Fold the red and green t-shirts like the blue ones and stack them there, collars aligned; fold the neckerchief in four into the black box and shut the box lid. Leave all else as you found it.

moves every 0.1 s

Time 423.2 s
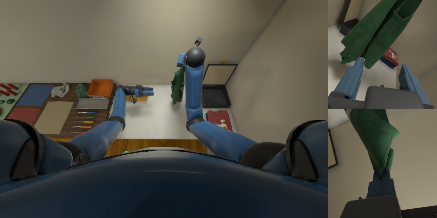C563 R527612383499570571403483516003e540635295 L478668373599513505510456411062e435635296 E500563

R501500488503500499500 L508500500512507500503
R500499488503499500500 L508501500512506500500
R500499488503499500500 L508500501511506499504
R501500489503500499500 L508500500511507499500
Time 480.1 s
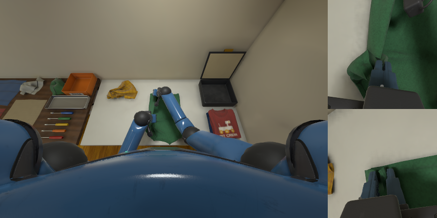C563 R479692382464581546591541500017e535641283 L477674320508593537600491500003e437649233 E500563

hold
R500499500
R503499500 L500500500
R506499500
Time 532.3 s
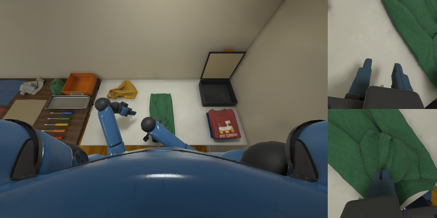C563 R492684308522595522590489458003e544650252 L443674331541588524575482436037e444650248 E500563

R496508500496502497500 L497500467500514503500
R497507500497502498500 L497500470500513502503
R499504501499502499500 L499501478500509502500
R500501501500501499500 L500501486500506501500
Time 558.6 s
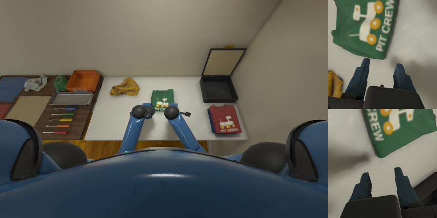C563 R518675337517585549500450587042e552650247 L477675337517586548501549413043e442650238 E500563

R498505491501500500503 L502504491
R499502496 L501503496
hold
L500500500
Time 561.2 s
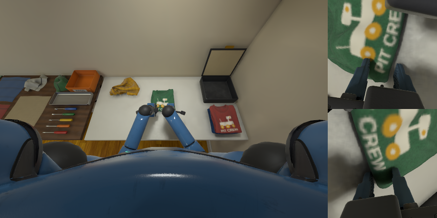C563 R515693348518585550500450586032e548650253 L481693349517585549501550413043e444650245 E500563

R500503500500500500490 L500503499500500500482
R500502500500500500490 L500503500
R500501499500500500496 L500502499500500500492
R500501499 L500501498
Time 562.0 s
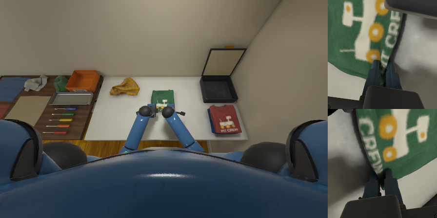C563 R515695348518585550499450586013e548650252 L481695348517585549501550413011e444650244 E500563

R500500499500500500494 L500500500500500500496
L500500500
hold
R500502500
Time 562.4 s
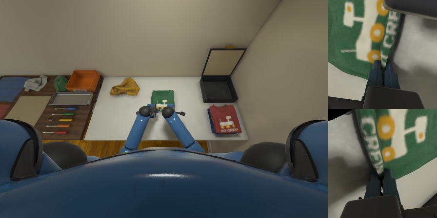C563 R515695348518585550500449586008e548650252 L481695348517585549501550413008e444650244 E500563

R500502500499500500497 L500501500500500500497
R500501500499500500504 L500501500500500500505
hold
hold
R501502499500500500492 L500501500499500500504
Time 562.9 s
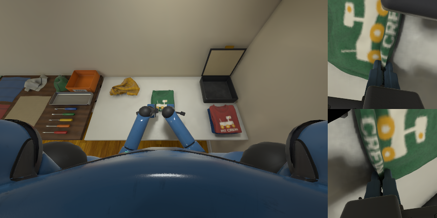C563 R515695348518585550500450586008e548650252 L481695348517585550501550414007e444650244 E500563

L500501500
L500501500500500500490
R500502500499500500500
hold
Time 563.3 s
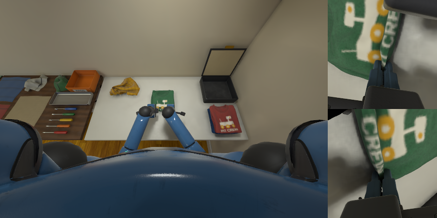C563 R515695348517585550500449586007e549650252 L481695348517585550501550414006e444650244 E500563

R500502499
R500501499 L499500500
R500498500 L499498500
R500494501500500500500 L500494501500500500500
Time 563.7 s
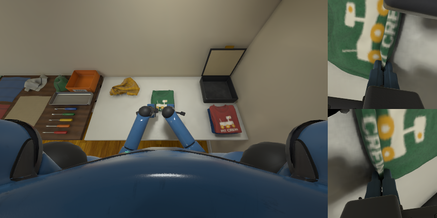C563 R515694348517585550500449586007e548650252 L481694348517585550501550414006e444650244 E500563

R500490501501500500500 L500489502501500500500
R501487502 L500486503
R501486502502500500500 L500486503502500500500
R500488502 L500488502
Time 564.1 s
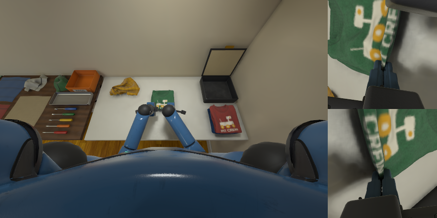C563 R515689349517584551500448585007e548650252 L481689349517584551501552414006e444650244 E500563

R499491502 L500491501501500500500
R500494502501500500500 L500494501501500500500
hold
hold
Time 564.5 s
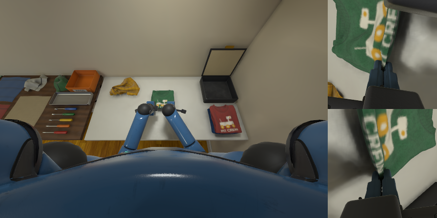C563 R515686349517583552500447585007e548650252 L481686349517584552501553415006e444650244 E500563

hold
R500496500 L500496501
R500491501501500500500 L500491502501500500500
R500485503502500500500 L500485503502500500500
R500480505502500500500 L500480504503500500500
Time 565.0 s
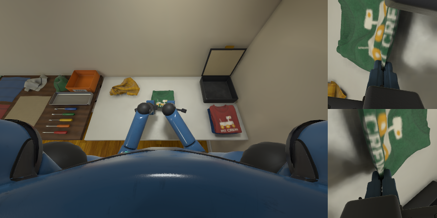C563 R515683350517583553500446584007e548650253 L481683350517583553501554416006e444650245 E500563

R500475506502500500500 L500475505503500500500
R500473506503501500500 L500473506503500500500
R500474506503501500500 L500473507503500500500
R500474507503500500500 L500474507503500500500
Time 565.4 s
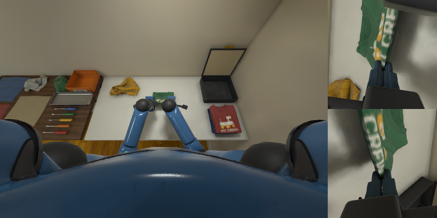C563 R515671352517581556500443582007e546650256 L481671352517581557501557418006e445650248 E500563

R500474508504500499500 L500474507503500500500
R500475508504500499500 L500475507503500500500
R500475508504500500500 L500475508504500500500
R501474508504500500500 L501474509505500500500
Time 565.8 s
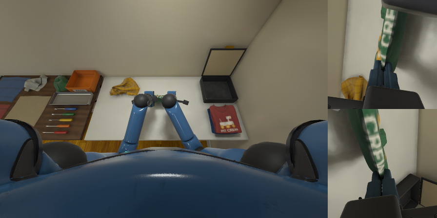C563 R515660356518578561500438579007e544649259 L481660356518578561501561421006e447650253 E500563

R501474509504500500500 L501474509504500500500
R501474509505500500500 L501474510504500500500
R501474509505500500500 L501475509504500500500
R501474508505500500500 L502474508505500500500
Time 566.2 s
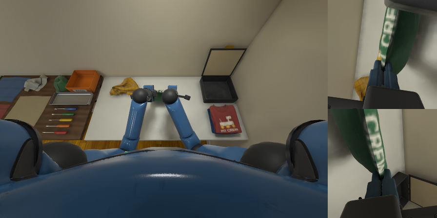C563 R515649360517573566500433575007e541648264 L481649360518574565501566425006e449649258 E500563

R502474507505500500500 L502474507505500500500
R503473507505500500500 L502472507505500500500
R503472507505500500500 L503471507505500500500
R504471507505500500500 L504471508505500500500
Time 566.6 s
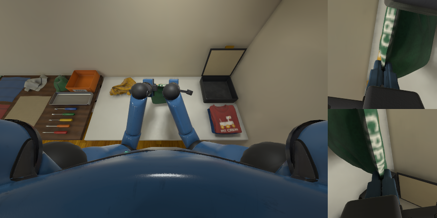C563 R516637363517569571500428570006e539646268 L482637363518569570500571430006e451648265 E500563

R504473507505500500500 L503473507505500500500
R503476506505500500500 L503477506505500500500
R502482504 L503482504504500500500
R502488502502500499500 L502488502
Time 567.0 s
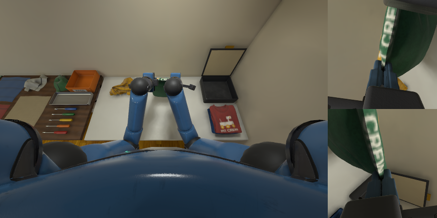C563 R518627366517564575500424565006e537645273 L484627366518564575500576435006e454646270 E500563

R501494501 L501494501501500500500
R500498500501500500500 L500498500501500500500
hold
hold
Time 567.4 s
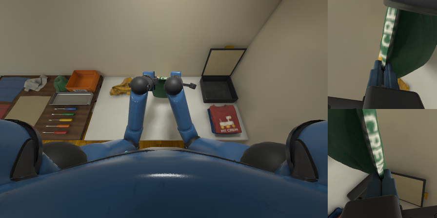C563 R518625366517563576500423564006e536645273 L484625366518563575500576435006e454646271 E500563

hold
hold
B497496500
B493491500
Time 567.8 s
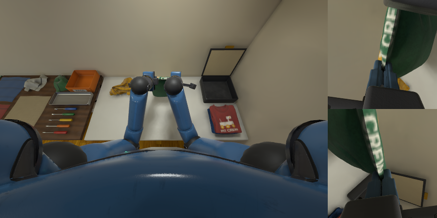C563 R518625366517563575499423564006e537645273 L484625366518564575500576435006e455646270 E500563

B488485500
B483479500
B479473500
B475469500
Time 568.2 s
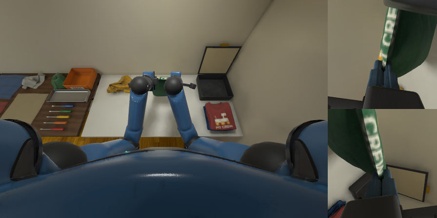C563 R518625366517563575499423564006e537645273 L484625366518564575500576435006e455646271 E500563

B472466500
B470463500
B469461500
B468460500
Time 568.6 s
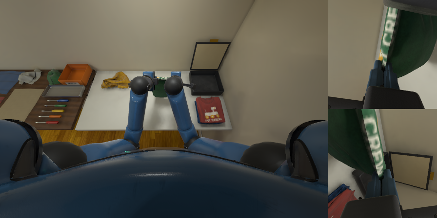C563 R518625366517563576499423564006e537645273 L484625366518563575500576435006e454646271 E500563

B467459500
B468459500
B469461499
B470463499
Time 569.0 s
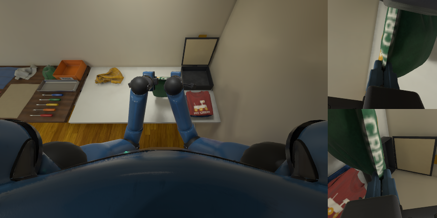C563 R518625366517563576500423564006e536645273 L484625366517563575500576436006e454646271 E500563

L499500501 B473467500
B477471500
B480475500
B484480500
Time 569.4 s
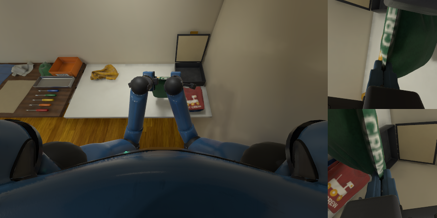C563 R518625366517563576500423564006e536645274 L484625366517563575500576436006e454646271 E500563

B489486500
B494493500
hold
hold
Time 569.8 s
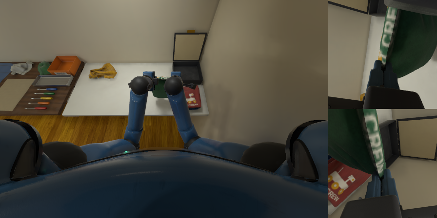C563 R518625366517563576500423564006e536645274 L484625366517563575500576436006e453646271 E500563

hold
hold
hold
hold
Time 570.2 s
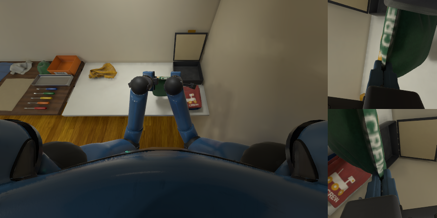C563 R518625366517563576500423564006e536645273 L484625366518564575500576435006e454646271 E500563

hold
hold
hold
hold
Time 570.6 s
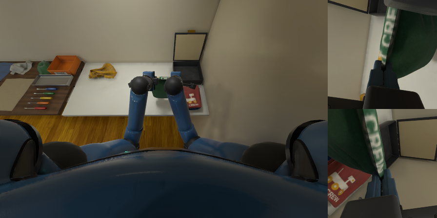C563 R518625366517563576500423564006e537645273 L484625366518564575500576435006e454646271 E500563

hold
hold
hold
hold
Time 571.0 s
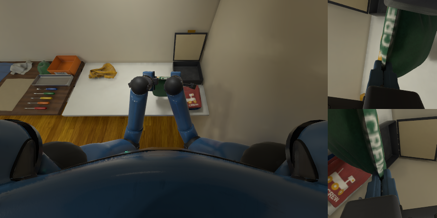C563 R518625366517563576500423564006e536645273 L484625366517563575500576435006e454646271 E500563

hold
hold
hold
hold
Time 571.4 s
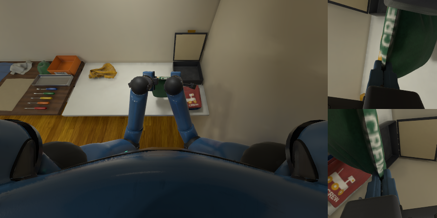C563 R518625366517563576500423564006e536645273 L484625366518564575500576435006e454646271 E500563

hold
hold
R503499502 L503499502
R507498506500500500500 L507498506500500500500
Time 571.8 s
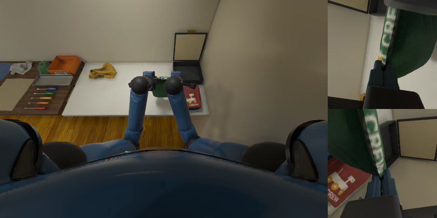C563 R519625366517563576500423564006e537645273 L484625367518564575500576435006e454646271 E500563

R513497511 L513496510
R518496514499500500500 L518495514499500500500
R521495517 L522495517
R524494520499500500500 L524495519499500500500
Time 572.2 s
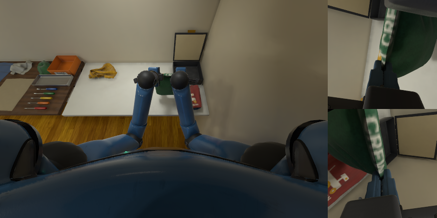C563 R526623372517564575500424565006e538643278 L492623372517565574500575434006e459643278 E500563

R526494520499500500500 L525495519499500500500
R526495519 L526495519
R524496518500500500500 L524495518500500500500
R523497516 L523496515
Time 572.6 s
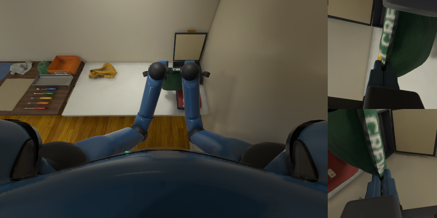C563 R537622381517566574500425567006e542641285 L503621381517566573500574433006e466638287 E500563

R522498514 L522498513
R521499512 L522500512
R522500512 L522500512
R523500513 L523500512
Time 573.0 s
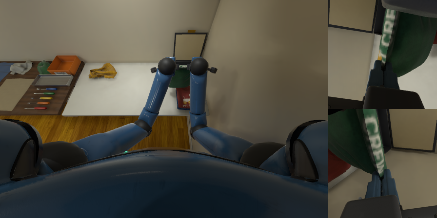C563 R545621387517566574499425567006e546640288 L511621386517566573500574433006e471634291 E500563

R524500512 L524501512500500500500
R524500512 L524500512
R523501511 L523500511
R521501510 L520501510
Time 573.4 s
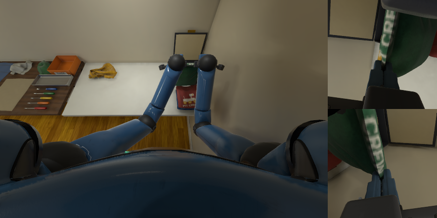C563 R557622393517566574500425567006e550638291 L523622393517566573500574433006e477629295 E500563

R517500508 L517500508
R514500507 L514500506
R511500505 L510500504
R507500502 L507499503
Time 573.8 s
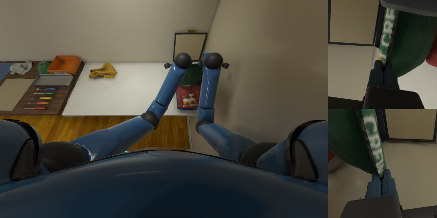C563 R563622396517566574500425567006e553637293 L529622396517566573500574433006e480625297 E500563

hold
R500499500
hold
L500500500
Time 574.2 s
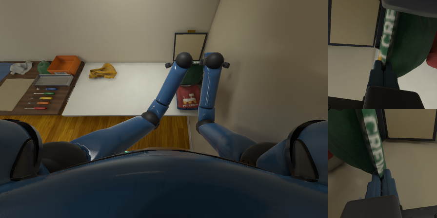C563 R564622397517565574499425566006e553637294 L531622396517566573500574433006e481625297 E500563

L500500500
hold
hold
hold
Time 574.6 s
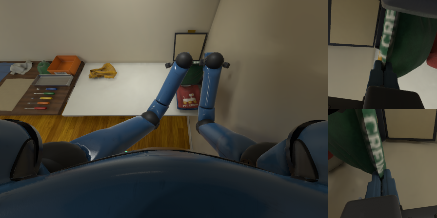C563 R564622397517565574500425566006e553637294 L531622396517566573500574433006e481625297 E500563

hold
hold
hold
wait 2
R500501502 L500501502
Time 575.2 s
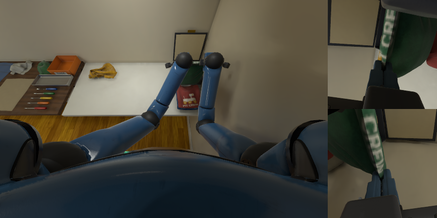C563 R564622397517565574499425566006e553637294 L531622396517566573500574433006e481625297 E500563

R500503504 L499502504
R499504506 L499504506
R499505507 L499505507
R499506507 L499506507
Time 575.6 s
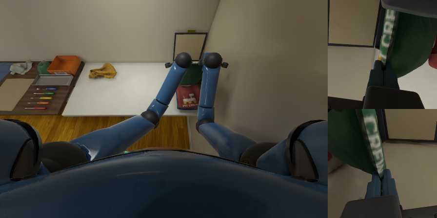C563 R564625400517566574499425567006e553637294 L530625399517566573500574433006e481624298 E500563

R499506505 L499507505
R499507501 L499507502
R500508498 L500507498
R500508496 L500508496
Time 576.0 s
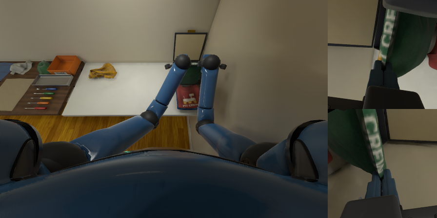C563 R564628400517566574500425567006e553637293 L530628400517566573500574433006e480625298 E500563

R500509496 L500509495
R500509495 L500509495
R500509494 L500509495
R500509494 L500509494
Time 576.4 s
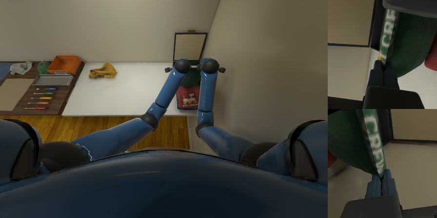C563 R564633398517566574500425567006e553639289 L530633398517566573500574433006e479627295 E500563

R500508494499500500500 L500508493500500500500
R500508492 L500508492
R500508491 L500508491499500500500
R501508490500500500500 L500508490
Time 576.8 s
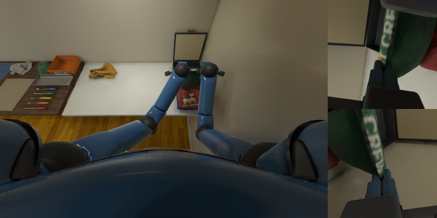C563 R564636394517566573500426567006e553641286 L530636394517567572500574432006e478630293 E500563

R501508489499500500500 L501508489499500500500
R501508487 L501508487
R500508485499500500500 L500508485
R500509483 L500508483499500500500
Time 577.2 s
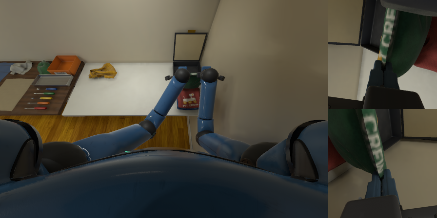C563 R564640388517568572500427569006e553644280 L530640388517567572500573431006e476633288 E500563

R500508481 L500508481
R501508481499500500500 L500509480
R501509481 L501509481499500500500
R500511481 L501510482
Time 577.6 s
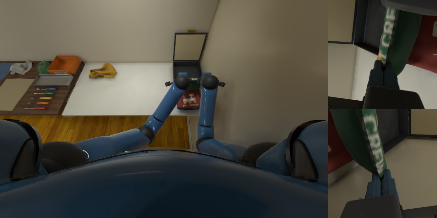C563 R565644380517568571499428569006e553647272 L531644380517569571500572430006e475637283 E500563

R500512482499500500500 L500512482499500500500
R500513483498500500500 L500513482499500500500
R500513483 L500513483498500500500
R500514483499501500500 L500514483498500500500
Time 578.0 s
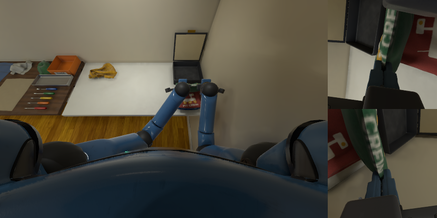C563 R565650372517570570500429571006e553649263 L531650372517570569500570429006e472640277 E500563

R501515484498500500500 L500515484498500500500
R501515485498500500500 L501515485
R500516486498500500500 L501516486499500500500
R500517487 L500517487498500500500
